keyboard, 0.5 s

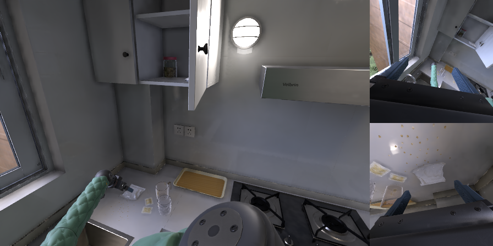R -377 753 866, 22 80 56, -93 0 37, 110. L -624 -39 57, 0 29 96, 99 -12 3, 110. Camera 868, 0 34 94, 100 -1 0

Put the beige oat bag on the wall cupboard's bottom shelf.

R> d24 f44 w48 q1
